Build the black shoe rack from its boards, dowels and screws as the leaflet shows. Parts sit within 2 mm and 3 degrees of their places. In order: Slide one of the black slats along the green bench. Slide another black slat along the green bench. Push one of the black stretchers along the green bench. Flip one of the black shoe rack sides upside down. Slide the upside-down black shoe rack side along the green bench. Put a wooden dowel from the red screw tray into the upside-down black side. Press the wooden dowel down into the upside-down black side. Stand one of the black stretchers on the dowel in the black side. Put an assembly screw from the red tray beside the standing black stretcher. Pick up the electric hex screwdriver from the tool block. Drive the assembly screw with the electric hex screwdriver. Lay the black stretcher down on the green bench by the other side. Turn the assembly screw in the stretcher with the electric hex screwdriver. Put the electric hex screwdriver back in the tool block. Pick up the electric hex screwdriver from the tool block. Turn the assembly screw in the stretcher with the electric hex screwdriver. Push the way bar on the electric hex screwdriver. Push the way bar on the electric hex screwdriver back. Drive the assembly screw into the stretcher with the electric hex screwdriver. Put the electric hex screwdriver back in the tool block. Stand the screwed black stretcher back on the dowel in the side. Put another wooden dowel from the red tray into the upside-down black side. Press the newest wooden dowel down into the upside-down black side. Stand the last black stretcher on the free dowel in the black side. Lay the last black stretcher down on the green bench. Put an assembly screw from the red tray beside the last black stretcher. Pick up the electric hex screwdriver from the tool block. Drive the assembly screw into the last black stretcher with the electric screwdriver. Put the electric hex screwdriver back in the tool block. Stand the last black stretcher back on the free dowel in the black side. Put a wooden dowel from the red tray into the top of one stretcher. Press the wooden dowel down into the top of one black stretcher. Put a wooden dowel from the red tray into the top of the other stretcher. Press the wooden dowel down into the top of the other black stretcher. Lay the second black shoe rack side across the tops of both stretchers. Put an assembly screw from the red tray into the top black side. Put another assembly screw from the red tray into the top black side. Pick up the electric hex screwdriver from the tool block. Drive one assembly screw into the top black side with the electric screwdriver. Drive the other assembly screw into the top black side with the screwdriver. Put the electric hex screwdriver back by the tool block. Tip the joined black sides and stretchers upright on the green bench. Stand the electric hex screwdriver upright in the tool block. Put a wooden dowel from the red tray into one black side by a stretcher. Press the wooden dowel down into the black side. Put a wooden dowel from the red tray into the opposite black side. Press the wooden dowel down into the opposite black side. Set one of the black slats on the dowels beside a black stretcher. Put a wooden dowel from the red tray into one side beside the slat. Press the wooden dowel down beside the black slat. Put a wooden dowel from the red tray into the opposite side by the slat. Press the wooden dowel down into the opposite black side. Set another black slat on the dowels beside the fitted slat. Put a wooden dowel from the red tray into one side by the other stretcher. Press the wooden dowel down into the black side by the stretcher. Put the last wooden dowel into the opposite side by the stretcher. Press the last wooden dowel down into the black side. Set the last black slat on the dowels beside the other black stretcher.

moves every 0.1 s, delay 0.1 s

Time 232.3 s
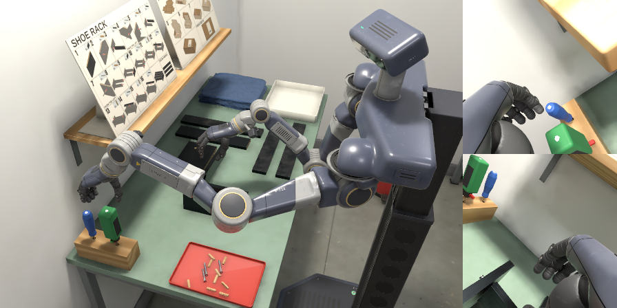C537 R484720529467594490406467494042t515519624i521575626m504575626r488577622l473578610e581735535 L412703460502600501595498470062t515491624i521415625m504414625r487414622l472412609e503670416

R500496490505499502500 L498517499
R501498495 L500507500
hold
L502499501
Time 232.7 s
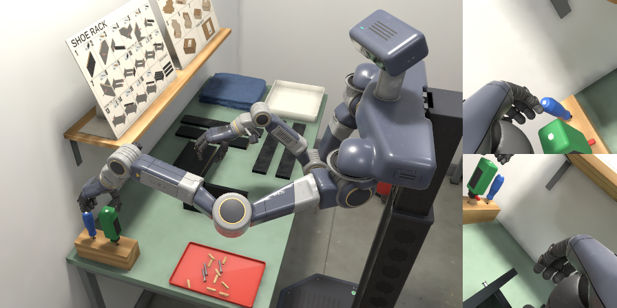C537 R484718524466594496407465490042t515519624i521575626m504575626r488577622l473578610e580734534 L411710460502600501595498470062t515491624i521415625m504414625r487414622l472412609e503675416

hold
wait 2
L502498500
L503497500
hold
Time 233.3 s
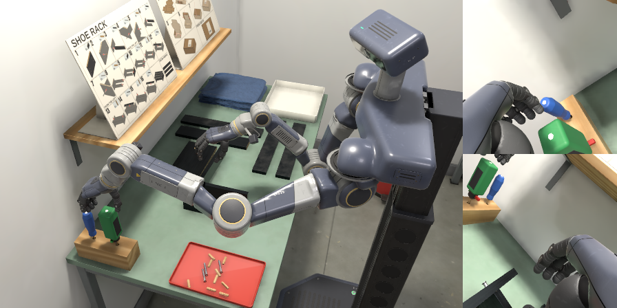C537 R484718525466594496407465490042t515519624i521575626m504575626r488577622l473578610e580734534 L411710459502600501595498470062t515491624i521415625m504414625r487414622l472412609e503675416

hold
hold
L501509501
L502520501
L502532501
